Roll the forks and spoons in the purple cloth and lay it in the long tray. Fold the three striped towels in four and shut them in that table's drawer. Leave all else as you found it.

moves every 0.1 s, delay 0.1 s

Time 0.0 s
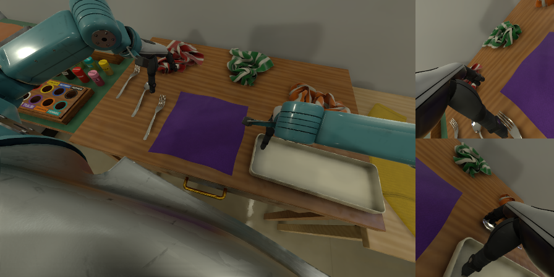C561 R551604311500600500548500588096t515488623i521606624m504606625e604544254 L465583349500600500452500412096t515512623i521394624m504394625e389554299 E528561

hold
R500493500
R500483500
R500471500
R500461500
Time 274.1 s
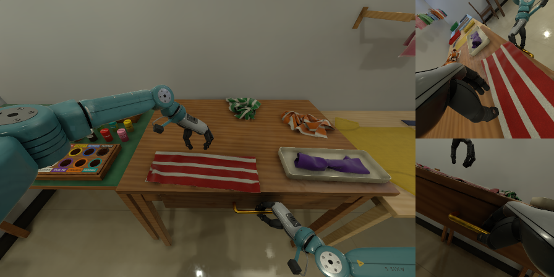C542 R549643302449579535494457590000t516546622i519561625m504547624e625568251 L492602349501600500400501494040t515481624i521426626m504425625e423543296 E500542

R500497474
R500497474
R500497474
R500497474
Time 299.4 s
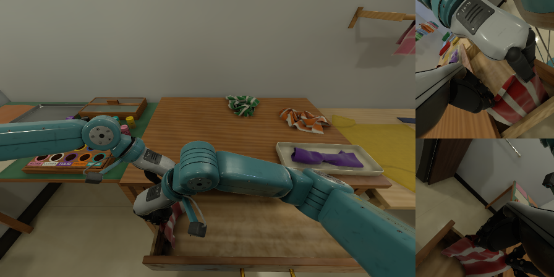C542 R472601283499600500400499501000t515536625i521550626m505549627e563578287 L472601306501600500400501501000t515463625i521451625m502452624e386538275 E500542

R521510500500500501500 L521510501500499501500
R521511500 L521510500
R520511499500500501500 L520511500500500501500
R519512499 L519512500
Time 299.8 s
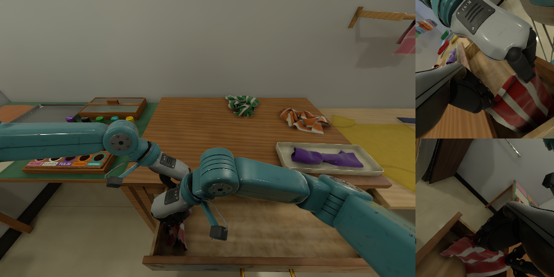C542 R480606283498600500400498501000t515536625i521550626m505549627e572581285 L480605306500600500400500500000t515463625i521451625m502452624e392539280 E500542

R519513500500500501500 L519513500500500501500e517501513
R519514500500500502500 L519513500e519500513
R519514500 L519513500501500502500e520502513
R519514500500500501500 L519514500e520505512
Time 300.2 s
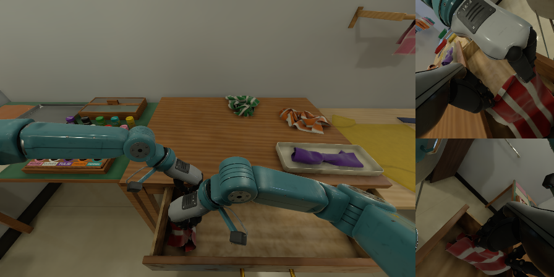C542 R488611283496600500400496501000t515536625i521550626m505549627e582584280 L488611306498600500400498501000t515463625i521451625m502452624e400540286 E500542

R518514499500500501500 L518515500500500502500
R518515499500500502500 L517515500
R517516500 L517515500500500502500
R517516500499500502500 L517516500
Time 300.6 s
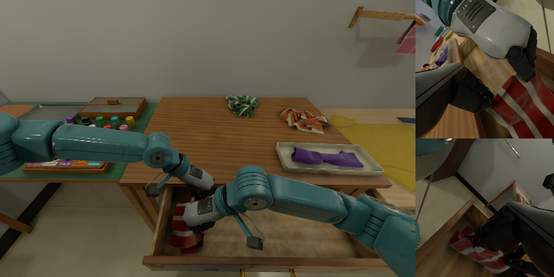C542 R496617283493600501400493501000t515536625i521550626m505549627e591585275 L496617306496600500400496501000t515463625i521451625m502452624e408542291 E500542

R517516500499500502500 L517516500501500502500
R517517500500500502500 L516516500
R517517500500500502500 L516516500500500501500
R516516500 L516517500500500502500
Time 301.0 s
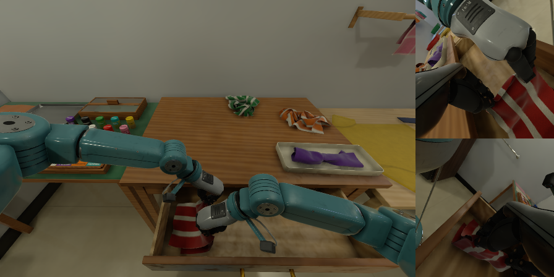C542 R503624283491600500400491501000t515536625i521550626m505549627e599586268 L503624306493600500400493501000t515463625i521451625m502452624e417546294 E500542

R516516499500500502500 L517516500
R517516499 L517516500501500502500e522507504
R517517500500500502500 L516516500e522507503
R516517500 L516516500500500501500
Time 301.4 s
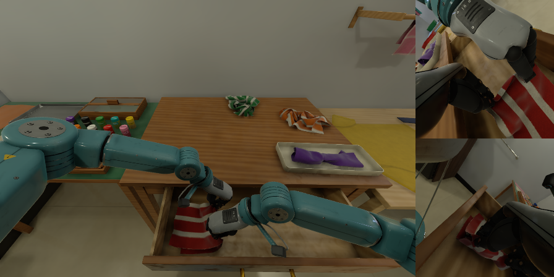C542 R510631283488599501401488501000t515536625i521550626m505549627e606586262 L510631306490600500400490501000t515463625i521451625m502452624e426550296 E500542

R516517499500500501500 L516517500500500502500
R517517500500500502500 L517516500
R517517500 L517516500500500501500
R517516500 L516516500
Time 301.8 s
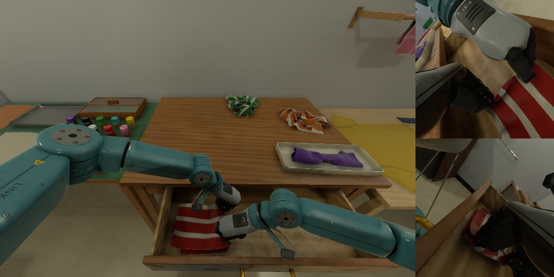C542 R517638283485599500401485501000t515536625i521550626m505549627e611585257 L517638306488599500401488501000t515463625i521451625m502452624e435555297 E500542

R517516499 L516516500
R516515500 L516515500
R513512500 L513511500
R509508500 L509508500
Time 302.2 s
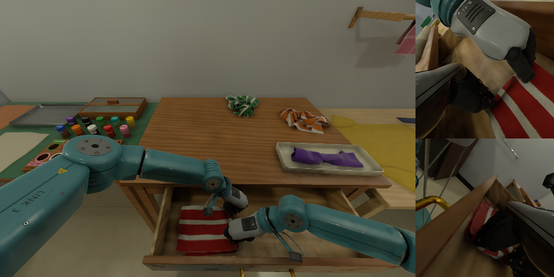C542 R523645283485599501401485501000t515536625i521550626m505549627e615583253 L524645306487599500401487501000t515463625i521451625m502452624e443561295 E500542

hold
hold
hold
Ri498480491 L501500500
R501500500t503525490i499491496m499494495 Lt503477490i498513493m502503497
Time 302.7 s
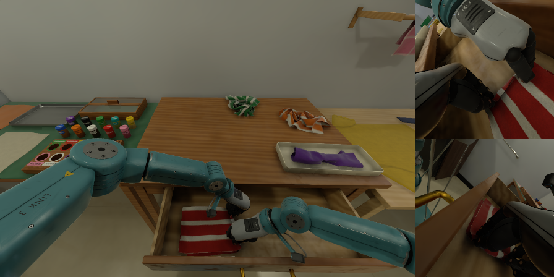C542 R525646283485599500401485501000t515536625i521550626m505549627e616583252 L525646306488599500401488501000t515463625i521451625m502452624e445563295 E500542

R502500500t501507496i500503499m499507498 L502500500t501495497i500497499m502491500
R503500500t501494499i500512501m500510498 L502500500t500508499i500485500m501484501
Rt501491499i500510499m500515500 L502500500t500511500i498483500m501486500
R502499500t500490500i500514499m500512500 L502500500t500512501i498485500m501490501
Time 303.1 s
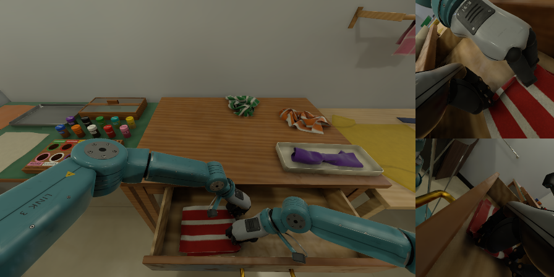C542 R526646283485599500401485501003t515537624i521554626m504555625e616583252 L526646306488599500401488501002t515462623i522447625m504444624e446563295 E500542

R502499500t500495501i500507500m500507501 L502499500t500505501i499494501
Rt500499500m500501500 Li500500501m500499501
L501500500
R500500500t500501500i500499500
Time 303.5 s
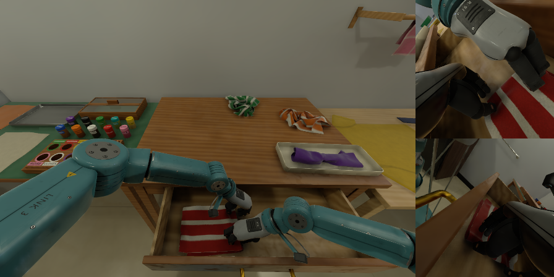C542 R526646283485599500401485501023t515528624i521566626m504566625e617582252 L527646306488599500401488501023t515472625i521434626m504434626e446563295 E500542

hold
hold
R503495500 L503495500
R507489500500500499500 L506488500500500499500e503491503
R508481500500500498500 L508480500500500498500
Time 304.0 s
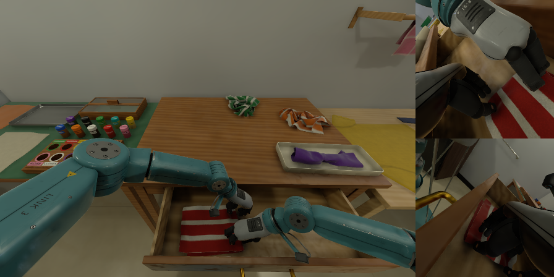C542 R527645283485599500401485501022t515528624i521565626m504565625e617582251 L528644306488599500401488501023t515472625i521435626m504435626e447562295 E500542

R507476500500500497500 L507476500500500497500
R505472500500500496500 L505472500500500496500
R504471500499500495500 L503471500500500496500
R503471500499500496500 L503471500500500496500
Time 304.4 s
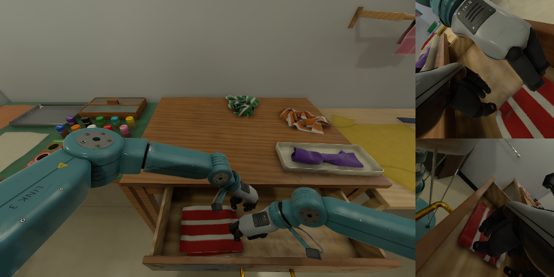C542 R530634283490600501400490501022t515528624i521565626m504565625e620577252 L530634306493600500400493501023t515472625i521435626m504435626e446557296 E500542

R502471500500500496500 L503471501500500496500e492483503
R502471501500500497500 L502471501500500497500
R502471502500500497500 L501471501500500498500
R501471502 L501471502499500498500
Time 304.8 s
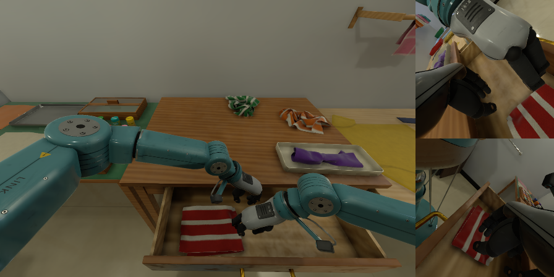C542 R531622283496600500400496501022t515528624i521565626m504565625e622572254 L532621306498600501400498501023t515472625i521435626m504435626e442550298 E500542

R501472503500500498500 L501472503499500497500
R501478503499500498500 L501478503500500498500
R500485502 L500485502
R499493501500500499500 L500493501
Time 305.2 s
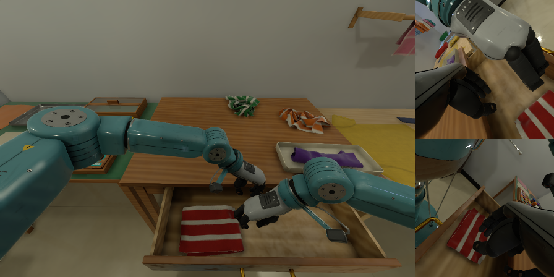C542 R532611284498600500400498501022t515528624i521565626m504565625e622568258 L532611307501600500400501501023t515472625i521435626m504435626e439546298 E500542

hold
hold
hold
B500497500
B500489500
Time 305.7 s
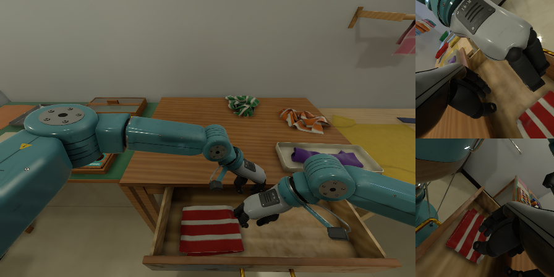C542 R532610285499600500400499501022t515528624i521565626m504565625e622568259 L532610307501600500400501501023t515472625i521435626m504435626e439545298 E500542

B500477500
L502500500500500500500 B500464500
B500454501
B500446501
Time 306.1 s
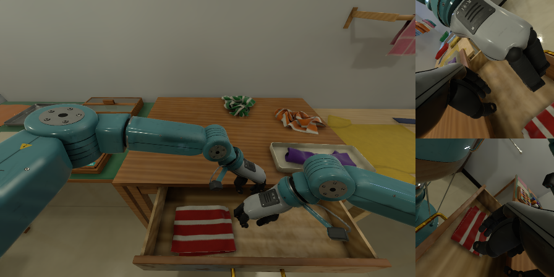C542 R532610285499600500400499501022t515528624i521565626m504565625e622568259 L532610307501600500400501501023t515472625i521435626m504435626e440545298 E500542

R501500500 B499441501
B499437500
B500436500
B500438501
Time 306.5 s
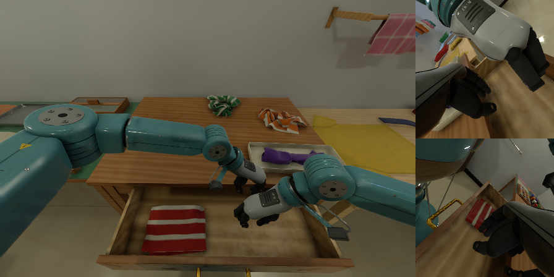C542 R532610285499600500400499501022t515528624i521565626m504565625e622568259 L532610307501600500400501501023t515472625i521435626m504435626e439545298 E500542

B500442501
B500448501
B500456500
B500467500
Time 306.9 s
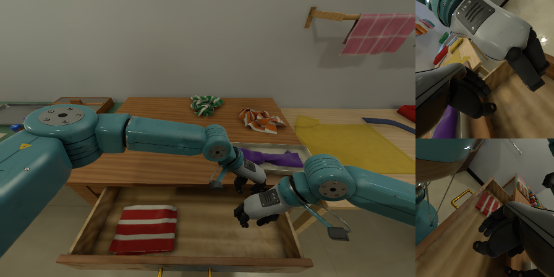C542 R532610285499600500400499501022t515528624i521565626m504565625e621568259 L532610307501600500400501501023t515472625i521435626m504435626e439545298 E500542

B500478500
B500490500
hold
hold
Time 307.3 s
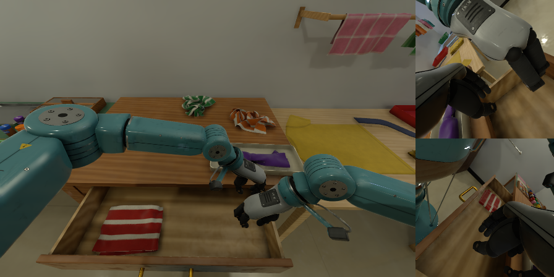C542 R532610285499600500400499501022t515528624i521565626m504565625e621568259 L532610307501600500400501501023t515472625i521435626m504435626e439545298 E500542

hold
hold
hold
hold
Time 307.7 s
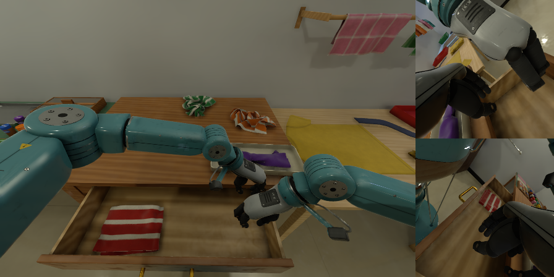C542 R532610285499600500400499501022t515528624i521565626m504565625e622568259 L532610307501600500400501501023t515472625i521435626m504435626e439545298 E500542

R504493506502501499500 L494496500501499500500i500499500m500499500
R509485513504502499500 L487492500503497500500t500506500i500494500m500494500
R514477522506503498500 L479487500505495501500t500511500i500489500m500489500
R518473528508504497500 L474484501507494501500
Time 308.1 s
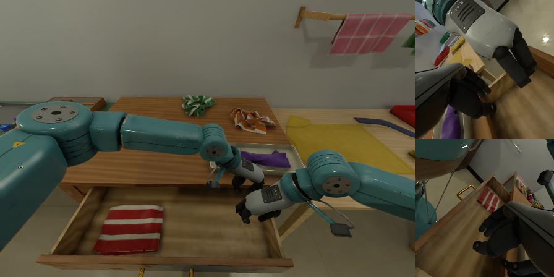C542 R534607287500600503400500502022t515528624i521565626m504565625e622566259 L530608307501600502400501499025t515473625i521433626m504433626e436543298 E500542

R519473533509505496500 L472483502507493501500
R517477534510505496500 L471484502507493501500
R515484535510505496500 L471487502507493502500
R514491538510505496500 L471489501506494502500e474486492
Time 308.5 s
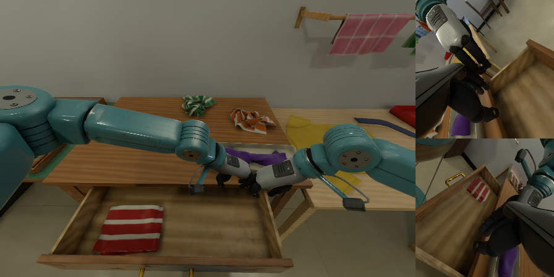C542 R541597300505599515400504509022t515528624i521565626m505565625e624560260 L518601309499599513401500489044t515483625i521424626m504424626e425535296 E500542

R512497539510505496500 L471489504507493502500
R511500540511505496500 L471490505507493502500
R510501542511506496500 L470492506507494502500
R509500544511506496500 L470492507507494503500
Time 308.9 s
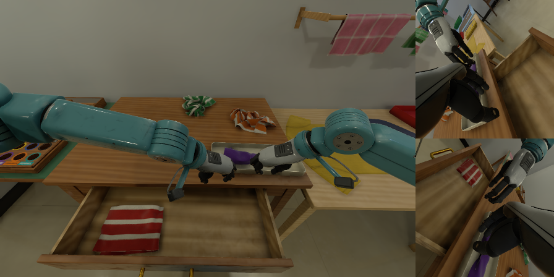C542 R547594318512595529402508517022t515528624i521565626m504565625e623559262 L506597310495597522402500479044t515483625i521424626m504423626e414531293 E500542

R508500544511505496500 L471493508507493503500
R508501545511505496500 L471493509507493502500
R507502545511505496500 L471494510507493502500
R506501545511505496500 L472495510507493503500e483496489
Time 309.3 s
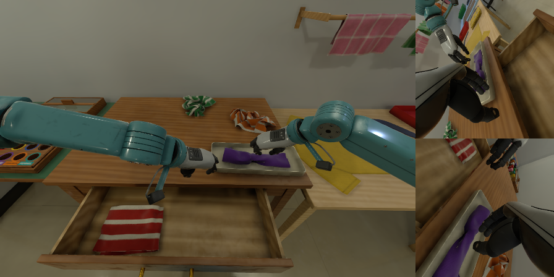C542 R551594337520589542404510526022t515528624i521565626m504565625e618561268 L493593314490594532405500469044t515483625i521424626m504423626e404530288 E500542

R506501544510505497500e487501514 L474496510506493503500e485496490
R506502543510505497500 L476497509506493503500e485498490
R505505543508504497500 L477498509506493503500
R504509542507503498500 L477499509506493503500
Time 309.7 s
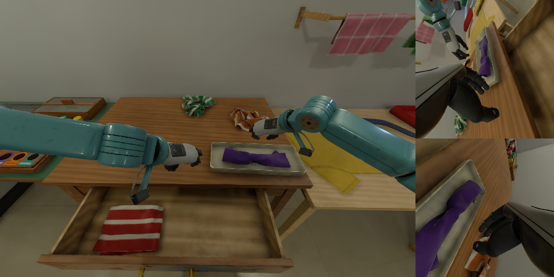C542 R554595356528581552407510535022t515528624i521565626m504565625e612562274 L481592318483590539408500460044t515483625i521424626m504423626e397529283 E500542

R504515542506502498500 L478499509506493503500
R504519542506502498500 L479499509505493503500
R503521542506503498500 L480499509505493503500
R503522539506503498500 L481500509505494503500
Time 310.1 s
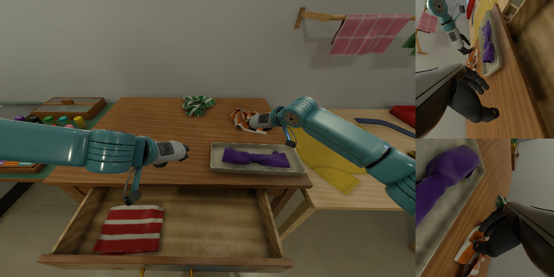C542 R556600374533575557408510539022t515528624i521565626m504565625e603565280 L472591323475586544413500451044t515483625i521424626m504423626e393530280 E500542

R502518531505502498500 L486500507504495503500
R501513520504501499500 L491500505503496502500
R500506510
hold
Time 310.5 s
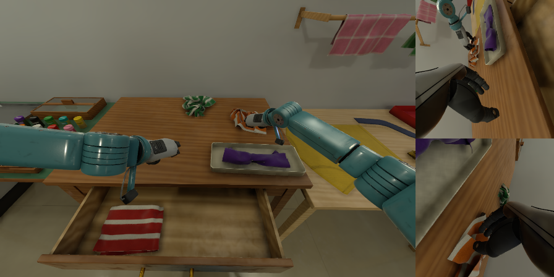C542 R558607388536571561410510543022t515528624i521565626m504565625e593567286 L465591326468582547417500444044t515483625i521424626m504423626e391531278 E500542

hold
hold
R501503502 L500500500
R502506504
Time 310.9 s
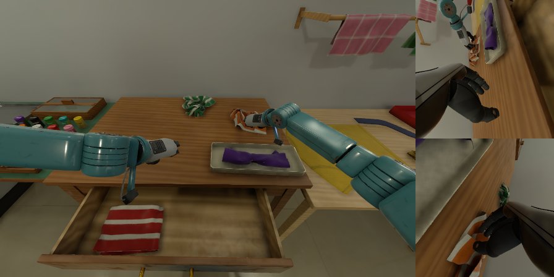C542 R558608389536570561410509543022t515528624i521565626m504565625e592567286 L465591326468582547417500444044t515483625i521424626m504423626e391532279 E500542

R503509506
R504511507
R505512508
R505511508
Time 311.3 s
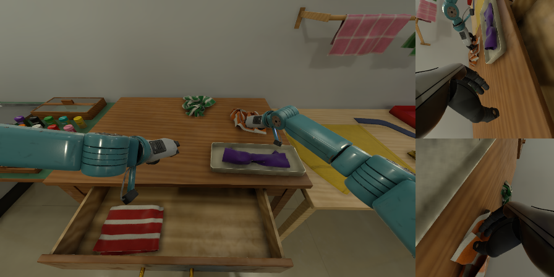C542 R559612391536570561410509543022t515528624i521565626m504565625e590567287 L465591326468582547417500444044t515483625i521424626m504423626e391532279 E500542

R504508506
R502505504
R502503502
hold
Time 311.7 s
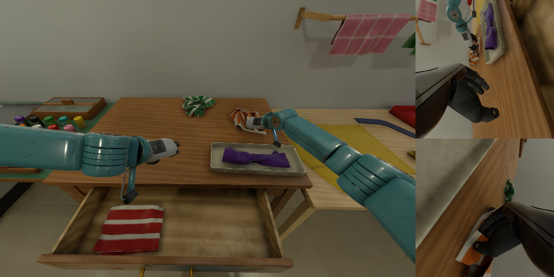C542 R561615394536570561410509543022t515528624i521565626m504565625e586568288 L465591326468582547417500444044t515483625i521424626m504423626e391532279 E500542

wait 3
Rt500503500i500497500m500498500
Rt500505500i500494500m500496500
Rm500496500
Rt500505500i500494500m500496500
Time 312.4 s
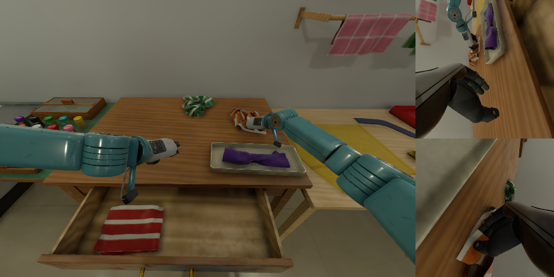C542 R561615394536570561410509543017t515531624i521563626m504563625e586568288 L465591326468582547417500444044t515483625i521424626m504423626e391532279 E500542

Rt500504500i500494500m500496500
Rt500504500i500494500m500496500
Rt500505500i500493499m500495500
Rt500505500i500493499m500495500
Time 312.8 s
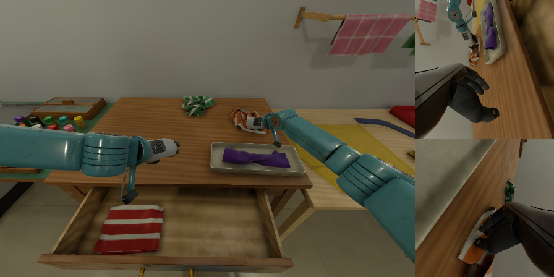C542 R561615394536570561410509543006t515536624i521555626m504558625e586568288 L465591326468582547417500444044t515483625i521424626m504423626e391532279 E500542

Rt500505500i500494499m500495500
Rt500506500i500494499m500495500
Rt500507499m500495500
Rt500504499i500497499m500494500
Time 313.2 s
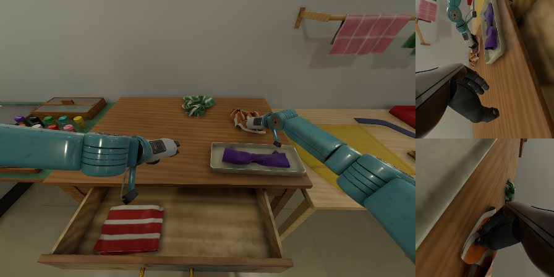C542 R561615394536570561410509543000t515537626i522552626m504553626e586568288 L465591326468582547417500444044t515483625i521424626m504423626e391532279 E500542

Rt500510497i499494498m500497499
Rt502522492i498486495m501494496
Rt503533486i497480491m501492494
Rt504535483i497478489m501490494
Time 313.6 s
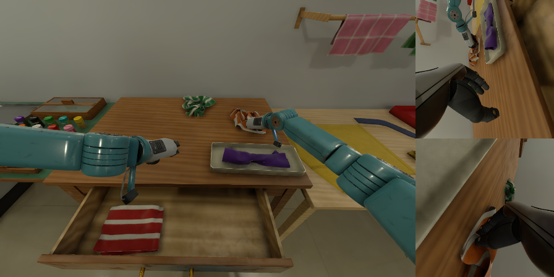C542 R561615394536570561410509543000t516538626i522551626m504550625e586568288 L465591326468582547417500444044t515483625i521424626m504423626e391532279 E500542

Ri496478489
hold
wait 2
R500493499
R499484499499500500500
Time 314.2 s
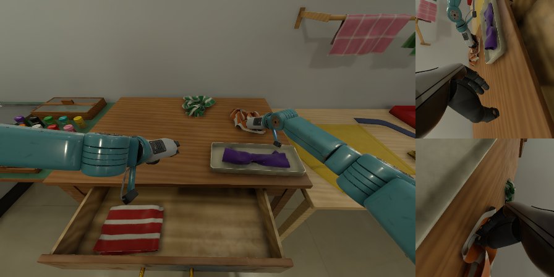C542 R561615394536570561410509543000t516539626i522551626m506550625e586568288 L465591326468582547417500444044t515483625i521424626m504423626e391531279 E500542

R500474498498501501500
R499468497498501501500
R499466497498500501500
R499465497498500502500
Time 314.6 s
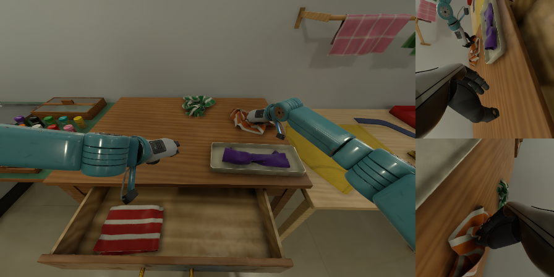C542 R560604392536572559410509543000t516539626i522551626m506550625e589564288 L465591326468582547417500444044t515483625i521424626m504423626e391532279 E500542

R499465497498501502500
R499465497498502502500
R498465496498503503500e506482503
R498465496498503503500
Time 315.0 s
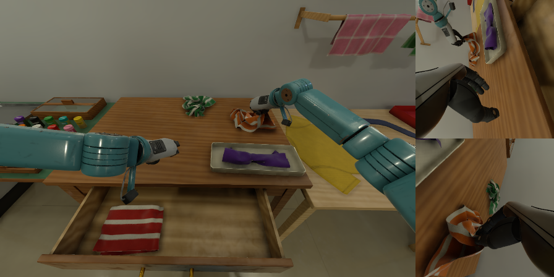C542 R560589391535575557411508545000t516539626i522551626m506550625e591558289 L465591326468582547417500444044t515483625i521424626m504423626e391531278 E500542

R498465496498503503500
R497465496499503503500
R497466496499503503500
R497465497499503503500
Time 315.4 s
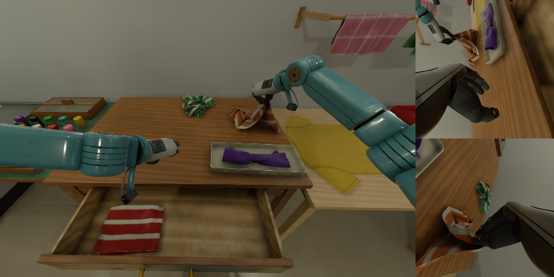C542 R559574389534577554413505548000t516539626i522551626m506550625e593551290 L465590326468582547417500444044t515483625i521424626m504423626e391531278 E500542

R497465496498504504500
R496466496498504503500
R496465496499503503500
R497465496499503503500
